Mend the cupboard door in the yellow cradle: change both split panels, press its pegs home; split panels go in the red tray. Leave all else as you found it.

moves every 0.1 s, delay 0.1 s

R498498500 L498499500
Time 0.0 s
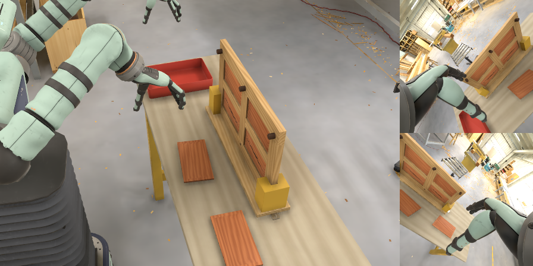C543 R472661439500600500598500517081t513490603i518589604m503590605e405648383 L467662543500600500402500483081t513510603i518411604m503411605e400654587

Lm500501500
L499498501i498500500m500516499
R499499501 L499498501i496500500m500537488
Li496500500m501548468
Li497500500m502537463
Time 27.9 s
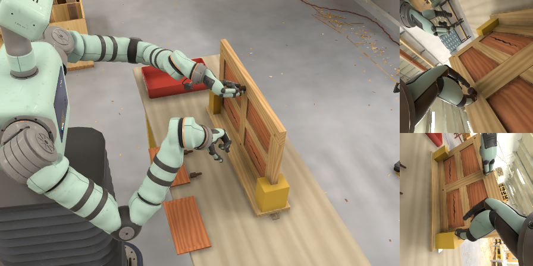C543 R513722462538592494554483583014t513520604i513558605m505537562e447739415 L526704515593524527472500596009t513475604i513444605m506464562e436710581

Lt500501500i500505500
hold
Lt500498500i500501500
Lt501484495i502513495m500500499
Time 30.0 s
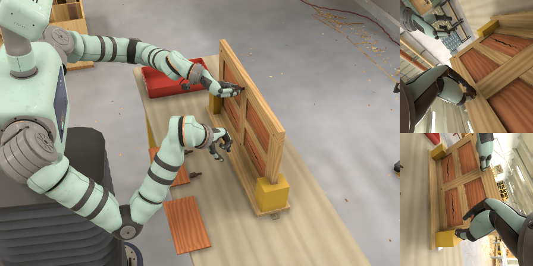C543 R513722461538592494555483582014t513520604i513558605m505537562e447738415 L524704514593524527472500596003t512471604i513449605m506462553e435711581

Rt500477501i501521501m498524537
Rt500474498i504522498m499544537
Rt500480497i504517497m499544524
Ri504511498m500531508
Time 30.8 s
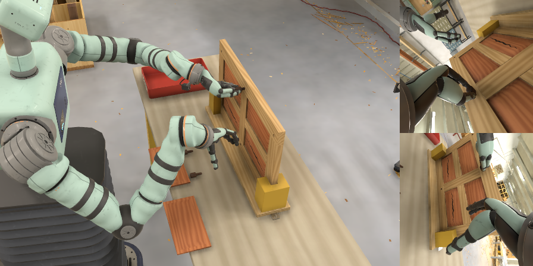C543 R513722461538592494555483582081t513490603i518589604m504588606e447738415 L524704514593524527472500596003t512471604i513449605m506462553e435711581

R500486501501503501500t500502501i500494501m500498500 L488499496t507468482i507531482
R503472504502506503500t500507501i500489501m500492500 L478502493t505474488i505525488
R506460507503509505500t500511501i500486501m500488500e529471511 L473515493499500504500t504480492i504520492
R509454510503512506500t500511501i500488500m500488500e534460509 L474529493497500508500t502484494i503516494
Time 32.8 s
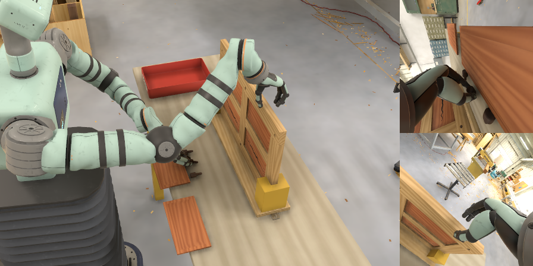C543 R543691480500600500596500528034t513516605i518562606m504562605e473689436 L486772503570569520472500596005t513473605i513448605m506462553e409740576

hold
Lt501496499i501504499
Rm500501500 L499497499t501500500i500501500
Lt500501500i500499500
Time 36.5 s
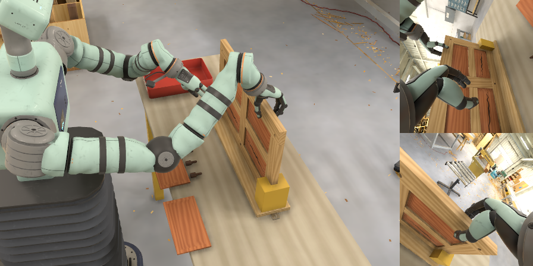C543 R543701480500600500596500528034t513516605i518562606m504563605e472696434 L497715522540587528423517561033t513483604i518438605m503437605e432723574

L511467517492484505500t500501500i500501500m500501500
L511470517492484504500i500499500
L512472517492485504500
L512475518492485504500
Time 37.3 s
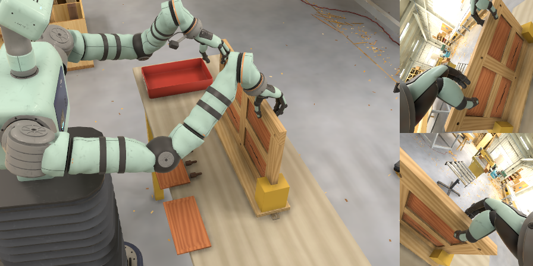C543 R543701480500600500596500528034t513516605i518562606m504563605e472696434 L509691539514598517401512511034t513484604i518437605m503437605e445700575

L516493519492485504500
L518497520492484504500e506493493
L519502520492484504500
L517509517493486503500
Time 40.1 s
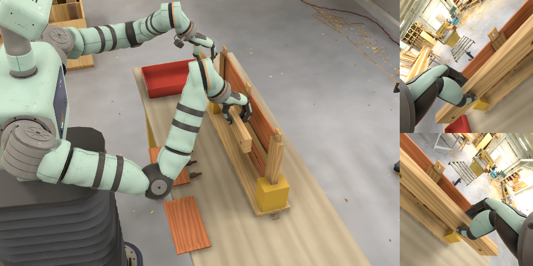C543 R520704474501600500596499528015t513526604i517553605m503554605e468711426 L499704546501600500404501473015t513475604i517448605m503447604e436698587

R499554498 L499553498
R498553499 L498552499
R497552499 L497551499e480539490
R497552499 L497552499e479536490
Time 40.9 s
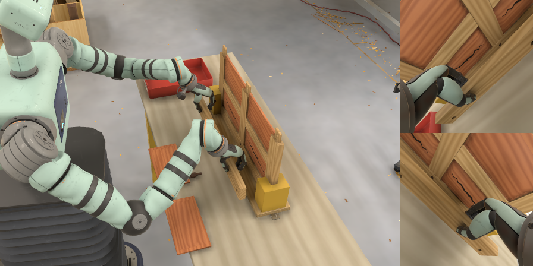C543 R520755474499600500596501528015t513526604i517553605m503554605e452734414 L499755546499600500404499473015t512475604i517447605m503447604e418730581

R499535499 L498535499
R498524499 L498523499
R498514499 L499513500
L499505500
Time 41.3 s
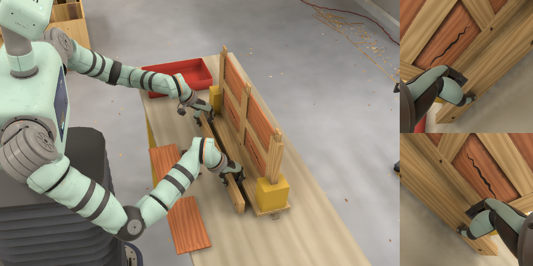C543 R520767474499600500596501528015t513526604i517553605m503554605e449737413 L499766546500600500404500473015t512475604i517447605m503447604e415734580

R499500499
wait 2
Rt501509498i500495499m500496499 Lt500491497i500506498m500503499
R499497499t499500500i500499500m500499500 Lt499500500i500501500m500501500
Rt500499500i500501500m500501500 L499497499t500501500i500499500m500499500
R500496499t500499500i500502500m500502500 L499495499t500501500i500498500m500498500
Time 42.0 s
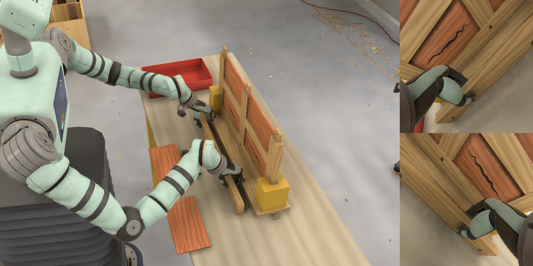C543 R520767474500600500596500528017t513524604i517554605m503554606e448737413 L499767546500600500404500473017t512476605i517447605m503446604e414734580

R499486499t500499500i500502500m500503500 L499486499t500501500i500498500m500497500
R498474500t500501500i500499500m500500499e507493500 L499475499t500499500i500501500m500500499
R498463502t500497500i500502500m500503500e511490503 L500463498t500503500i500497500m500497500
R498454503m500503500 L500454496t500504500i500496500m500498500
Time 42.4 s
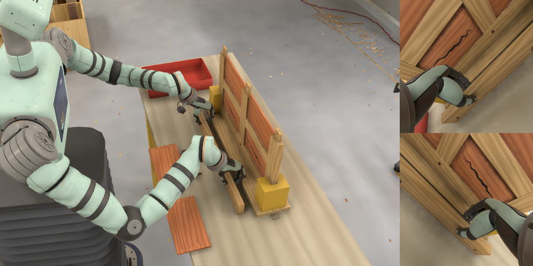C543 R520762474500600500596500528020t513523604i517556605m503556605e450736413 L499762546500600500404500473020t512477605i517445605m503444604e415733580

R499450505i500503500 L501450495
R500449506t500498500i500502500 L503449495t501502500m500498501e523481499
R502449506 L505449496
R504449506i500501500 L506449497
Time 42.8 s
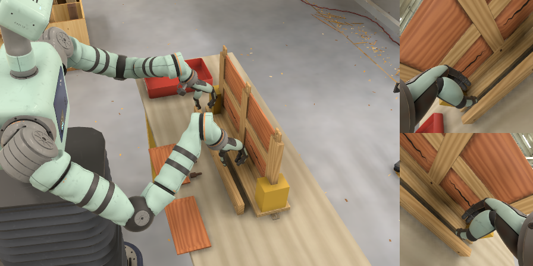C543 R520742476500600500596500528025t513521604i517558605m503559605e456730417 L500741544500600500404500473026t512481605i517441605m503442604e423727580

R505449507 L508449497
R507450507 L510449497
R509451508 L512450497
R512452509 L515452498
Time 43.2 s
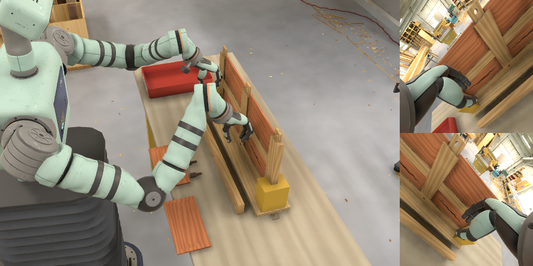C543 R522720479499600500596501528026t512520604i517559605m503559605e463719425 L504720543500600500404500473027t513481605i517441605m503441605e434715579

R517455512 L521455499
R523462514 L527461500
R530481516 L534481501
R533501517e507467508 L537502502
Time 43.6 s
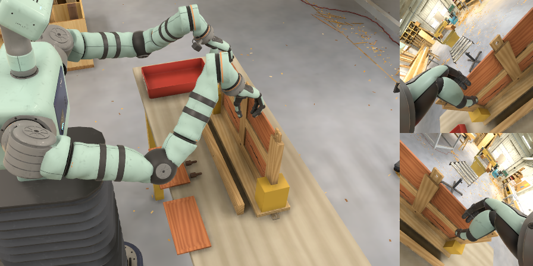C543 R531701484499600500596501528026t512520604i517559605m503559605e470702433 L514701543499600500404499473027t513481605i517441605m503441605e445700575

R523519511e504486499 L525520501
R509529502t500503500i500498500m500497500e500508493 L509530500t500496500i500503500m500503500
R500530499t500505500i500493500m500491500 L500530499t500494500i500505500m500508500
R498524499i500490500m500495500 L498523499i500505500
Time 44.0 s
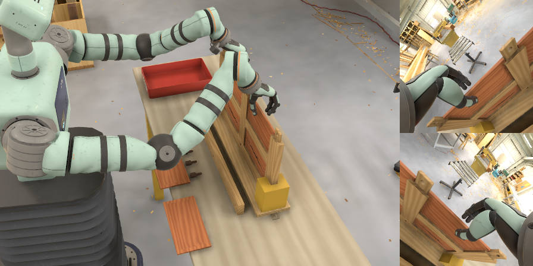C543 R541710490499600499596501528024t513521604i517558605m503558605e472698434 L525710544499600500404499473024t513479605i517442605m503442605e446703570

R498514499t500504500i500496500m500494500 L498513499t500495500i500506500
Rt500504500i500495500m500496500 Lt500495500i500506500m500504500
Rt500504500i500501500
Rt500504500m500499500 Lt500497499i500502499m500501499
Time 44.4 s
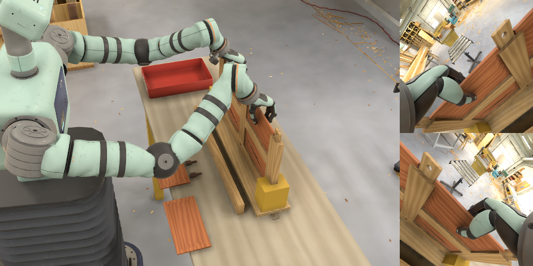C543 R540715490500600500596500528013t513526604i517552605m503551606e471700433 L525715544500600500404500473013t513474605i517448606m503449605e445706570

Rt500505499i500496499m500497499 Lt501491497i500505498m501503499
Rt501511496i500491497m501495497 Lt501484494i500509496m501505497
Rt502516494i500488496m501492497 Lt501484494i500510496
Rm501493497 Lt501484494i499511496m500507497
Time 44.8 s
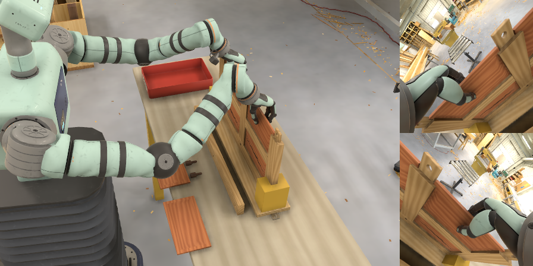C543 R541715490500600500596500528010t513528605i518550605m503551606e471700433 L525715544500600500404500473010t513472604i518450605m504450605e445706570

Rt502516494i499489496m500492497
R498496499 L498496499
R498484499 L498484499
R498470499 L498470499
R498458499 L498458500
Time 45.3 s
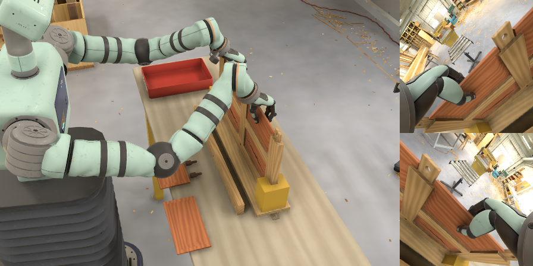C543 R541711490500600500596500528009t513528604i518549605m503550605e472697434 L525711544500600500404500473009t513472604i517450605m503450605e447702570

R498451498 L498451499
R498448499 L498448499
R496450498 L497450499
R490462492499500501500 L488462502500500501500
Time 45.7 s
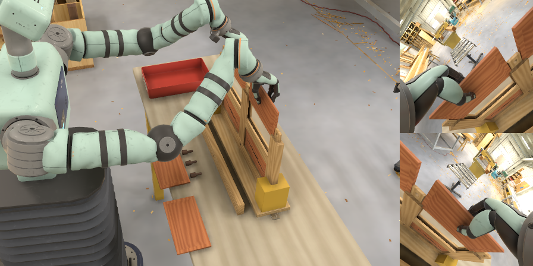C543 R541693490499600500596501528009t513528604i518549605m503549605e473686437 L525693544500600500404500473009t513472604i517450605m503450605e450692568

R484478485499500502500 L479478504499500502500
R482507483499500502500 L476507503499500503500e493512511
R482535485499500502500 L477534503e488531513
R485549487500501503500 L480548502500500503500e484539513
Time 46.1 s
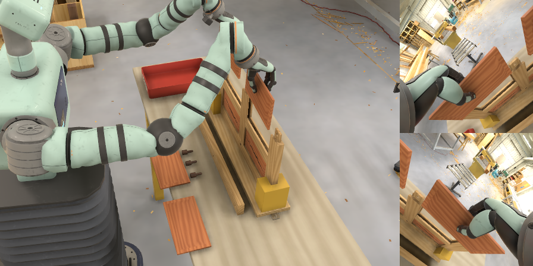C543 R535688484497600499596503528009t513528604i518549605m503549605e473690433 L517688545497600499404497473009t513472604i517450605m503450605e448693573

R487551488 L483550502e482539510
R488552489499500502500 L485551502499500502500e481539507
R489551490499500502500 L486551502499500502500e480538504
R490551490499500502500 L487551502500500502500e480536502
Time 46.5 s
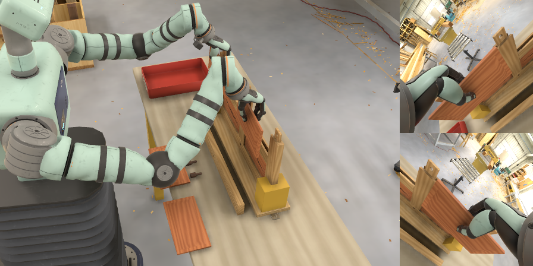C543 R530708480495600499596505527009t513528604i518549605m503549605e470705428 L511707546495600498404495473009t513472604i517450605m503450605e442705576

R492551491500500502500 L489551503500500502500e479533501
R495551491500500503500 L491551504499500503500e479530500
R498551491 L494550505
R500549493499499502500 L497549506500500502500
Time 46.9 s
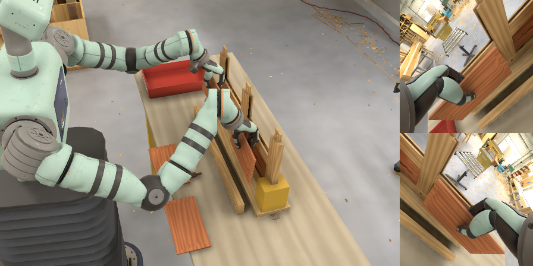C543 R527731476492600498596508527009t513528604i518549605m503549605e464719421 L506731548492600498404491473009t513472604i517450605m503450605e432720577

R502546494t500517494 L499546506
R502540496500500501500 L500540503
R501533498 L500533501
R501523500 L500523500
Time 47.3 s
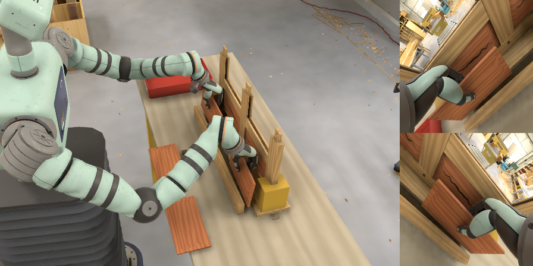C543 R528752474489599497595511528009t513528604i518549605m503549605e460726418 L506752551489599497404489473009t513472604i517450605m503450605e425728577

R501513500 L501513500
R500504500 L501504500
hold
hold
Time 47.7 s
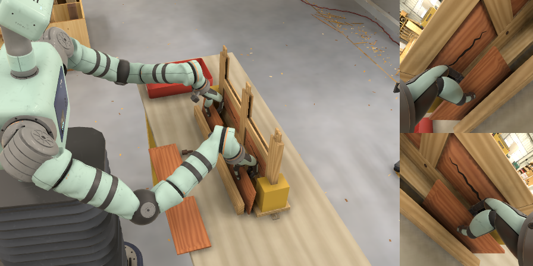C543 R529759474489599497595511528009t513528604i518549605m503549605e458727419 L507759551490599497404489473009t513472604i517450605m503450605e423730576

R499499500502500495500t501512496i500493498m500495498 L499498499501500496500t501488496i500508497m500505498
R499498500503500490500t500504499i500498499m500498499 L499498499502500491500t500496499i500503499m500502499
R499498499503500487500t500499500i500501500m500501500 L498498500503499487500t500501500i500499500m500499500
R499498499504500485500t500499500i500501500m500501500e490510484 L498498500504499485500t500501500i500499500
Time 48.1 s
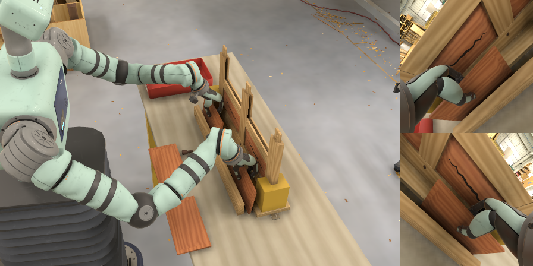C543 R529759474497600499596504528010t513528604i518550605m503550606e457729417 L507759551496600499404496473010t513472604i517450605m503450605e421732577

R498498499504500487500t500498500i500502500m500502500 L499498499504500487500t500502500i500498500m500498500
R499498499503500491500t500498500i500502500m500502500 L500498499503501490500t500502500i500498500m500497500
R500499500502500495500t500494500i500506500m500507500 Lt500505500i500494500m500494500
R499498500t500492500i500508500m500509500 L500497500500500498500t500508500i500492500m500492500
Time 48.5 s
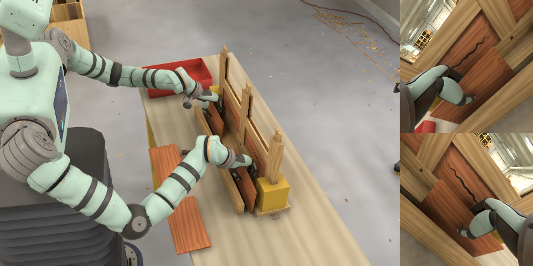C543 R530759474515599504595484528014t513525604i518552605m503552606e453733411 L508759551515599504405515473014t513475604i517448605m503448605e415734579

R501488500t500494500 L501488500t500506500
R503477500 L502477501t500504500
R501470500 L501470500
R497465499t500499500i500502500m500501499 L497466498t500502500i500498500m500498500
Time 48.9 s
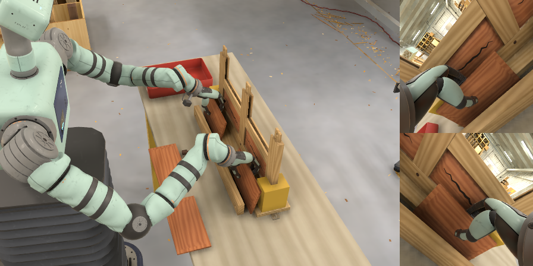C543 R531754475516599505595483528029t513518604i518560605m503560606e454732411 L509754551517599504405517473029t513481604i517440605m503440605e416734579

R486462499500500501500t500498500m500502499 L488463493500500501500
R478460500499500503500 L482459488500500503500e512493497
R482457505498500504500 L487456486499500504500e521489492
R494455511498500505500 L500455487499500505500e531483486
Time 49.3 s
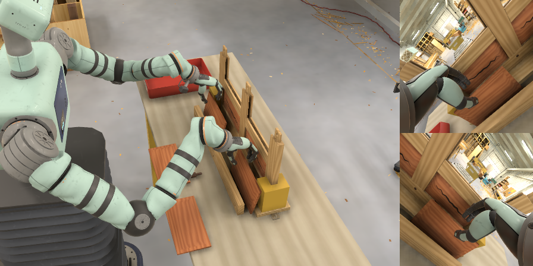C543 R526739474515599505595485528032t512517604i518561605m503562605e456730412 L505738549515599504405516473032t512483604i517438605m503438605e420731579

R511460517498500506500 L519460491499500506500
R525469521498500506500 L533468494498500507500
R533484524498500506500 L541484496498500506500
R534499524499500505500 L542500497499500505500
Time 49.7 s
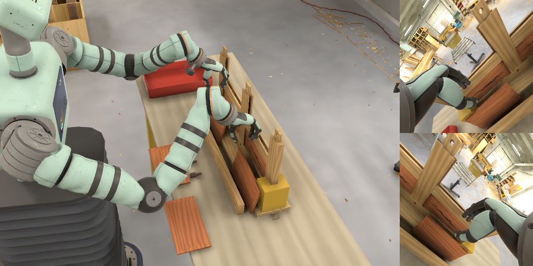C543 R532722483505600501596495528033t512516604i518562605m503563605e467713427 L514721545505600501404505473032t512483604i517438605m503438605e438718570

R523516518499500503500 L529516497499500503500
R511528510500500501500t500503500i500497500m500498500 L514528497499500501500t500497500i500503500m500503500
R503529503t500509500i500492500m500492500 L504530498500500500500t500495500i500508500m500508500
R499524500t500504500i500496500m500496500 L499524499i500510500m500505500
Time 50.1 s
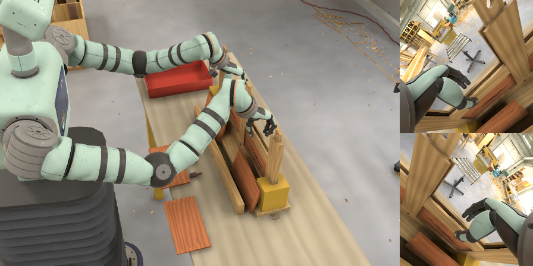C543 R541729490499600500596501528032t512517604i518561605m503562605e468708433 L525728544499600500404499473032t513483604i517439605m503439605e441716567

R498514499t501506499i500497499m501499500 L498513499t500496500i500505500m500505500
Rt500501500i500498500m500499500 Lt500496500i500504500m500505500
R499499499500500500500t500503500i500496500m500496500 Li501500500
Rt500503500 Lt500496500
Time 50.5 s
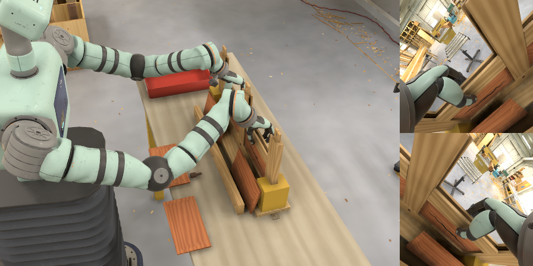C543 R541735490500600500596500528021t513523604i518556605m503558605e467711433 L525735544500600500404500473019t513477604i517446606m503445605e440719567

Rt500504500i500497500m500496500 Lt500497499i500503499m500501499
Rt500503499m501500500 Lt501491497i499508497m501503498
Rt501509497i499493498m500498499 Lt501485495i499512496m501506497
Rt501516495i499489496m500496498 Lt501484495i499512496
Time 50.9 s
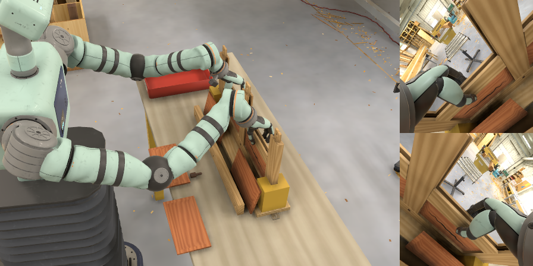C543 R541735490500600500596500528018t513524605i518554606m503554605e467711433 L525735544500600500404500473017t513476604i518447605m503447605e440719567

Lm500506498
R498496499t501516495i500488496m500495498 L499496499
R498484499t502516495e505490498 L499485499
R499471499e508482498 L498471499t502484495
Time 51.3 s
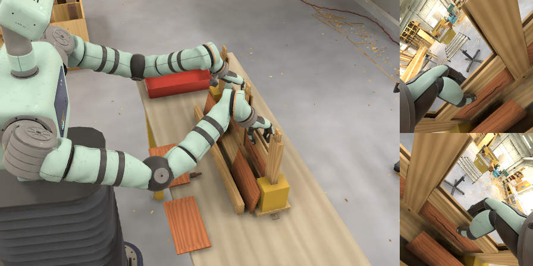C543 R541735490500600500596500528015t513526604i518553605m503554605e468710432 L525735544500600500404500473015t513475604i517448605m503448605e440718567

R499458499e509478502 L498459499
R498452499e508475506 L498452499
R498449499 L498449499
R498449499 L499448499
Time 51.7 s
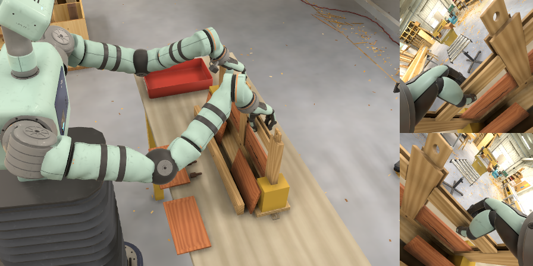C543 R541720490500600500596500528015t513526604i519553605m503554604e470703433 L525720544500600500404500473015t513475604i517448605m503447605e444712566

R498450499 L499450499
R496455498 L496455499
R483482493 L482482497
R470511487 L468511495
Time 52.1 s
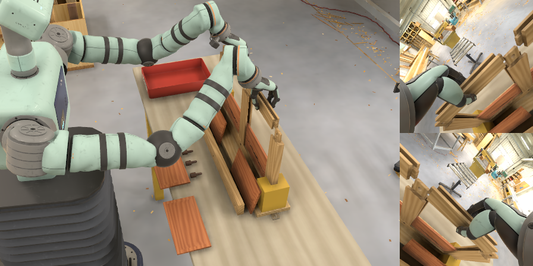C543 R539698489500600500596500528015t513526604i519553605m503554604e472693435 L524698544500600500404500473015t513475604i517448605m503448605e449702564

R466529483 L462528495
R466536483 L462535496
R468540484 L464540497
R470542484 L467542498
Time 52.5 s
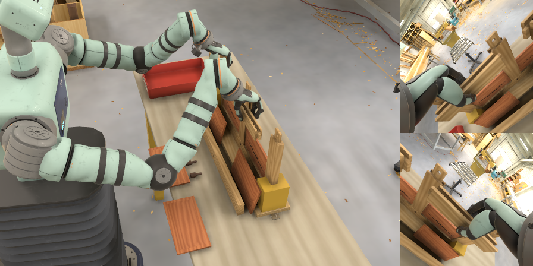C543 R527709483501600500596499528015t513526604i519553605m503554604e469709428 L510709542501600500404501473015t513475604i517448605m503448605e442714569

R474544484e480536476 L470544499
R478546484e479532475 L473546501
R481548484 L476547503
R484548484 L478548504
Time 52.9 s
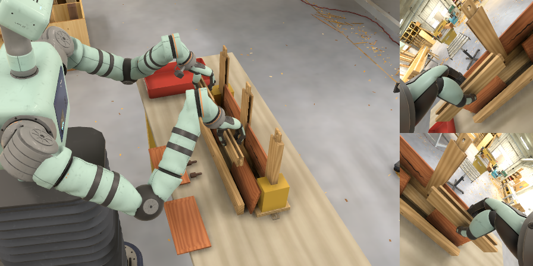C543 R516728477501600500596499528015t513526604i519553605m503554604e460725418 L497728542501600500404501473015t513475604i517448605m503448605e428729573

R486548485 L480548505
R487548484 L480547506
R484546482 L477546507
R482543482 L476543505
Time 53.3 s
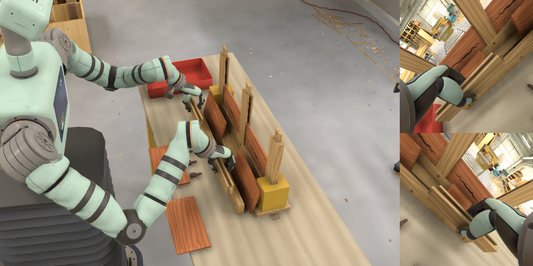C543 R510750470500600500596500528015t513526604i519553605m503554604e449736407 L489750544500600500404500473015t513475604i517448605m503448605e411738577

R488540489 L485539503
R497535495 L495535502e486503504
R501525498 L500525501e494501503
R501515500 L500515501
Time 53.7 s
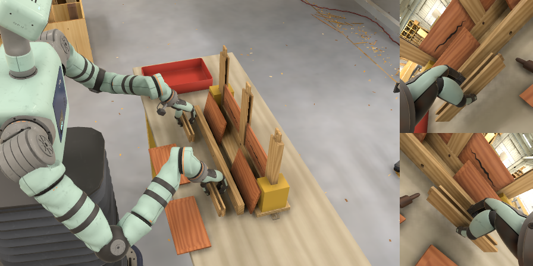C543 R506768465500600500596500528015t513526604i519553605m503554604e440742401 L482768546500600500404500473015t513475604i517448605m503448605e399741579

R500506500 L499506500
hold
hold
hold
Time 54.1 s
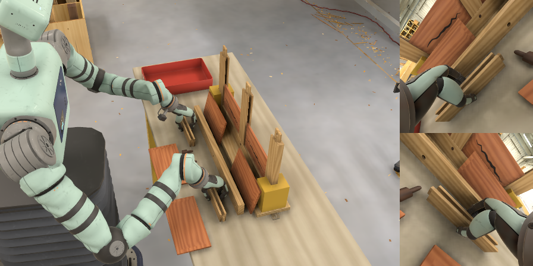C543 R506773465500600500596500528015t513526604i519553605m503554604e439742400 L483772546500600500404500473015t513475604i517448605m503448605e398742580

Rt501512496i499491497m501497499 L500498500t501488497i500508498m500504499
R499498500t500504499i499497499m500499500 Lt500496499i500503499m500501499
Rt500499500i500501500m500501500 Lt500501500i500499500m500499500
R499496500t500499500i500501500 L500496499t500501500i500499500
R499485499t500499500i501502500m500502500e505495499 L499485499t500501500i500498500m500498500
R499473499t500501500i500499500m500500499 L499474498t500499500i500500499m500500499
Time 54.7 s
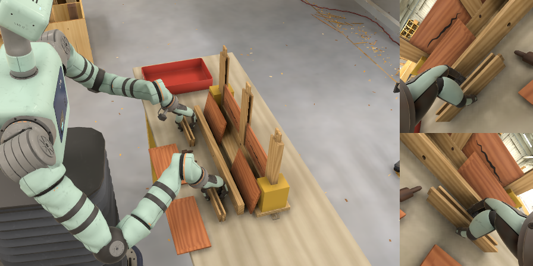C543 R506772465500600500596500528019t513523604i519554605m503555605e440742400 L483771546500600500404500473019t513478604i517446605m503446605e399742580

R496467498497496499500t500498500i500503500m500503500 L503466491499500500500t500502500i500497500m500497500
R493468497495492499500t500490500i500509500m500509501 L507463482497500499500t500503500m500497500
R492472495493488498500i499511500m500510501 L511464472496500499500t500503500i500496501m500495501
R490478494491486498500 L514467465496500499500
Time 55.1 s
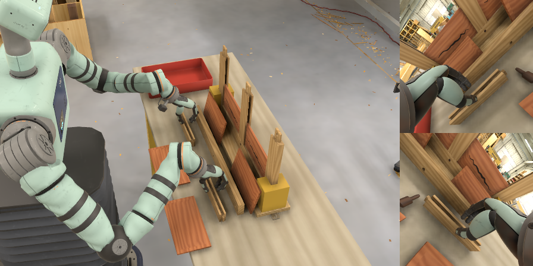C543 R504758464502600495593500536029t513519604i519560605m503560605e443738399 L485757541501600497404500473023t513479604i517444605m503444605e408741574

R488481494490485498500 L516467463496500499500i501498500
R488482494490484497500 L516465464495500499500
R489483494490484497500 L517464465495500498500e536490472
R489485494490485498500 L518464466496500498500e535486472
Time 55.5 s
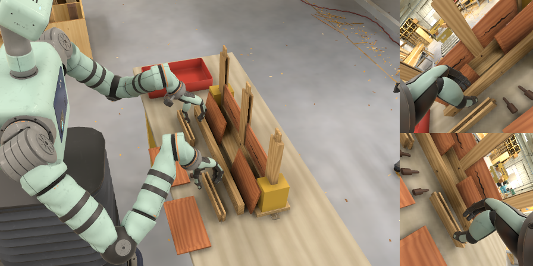C543 R500751461509598482582503556039t513513604i518566605m503566605e446734394 L493743525502599490404499473026t513480604i518442605m503441605e423739561

R490486495490485498500 L520466467496500498500e533483472
R491487495490484498500 L524468468495500498500
R491489495490484498500 L528472468495500498500
R491490495491485497500 L532477469495500498500e531468490
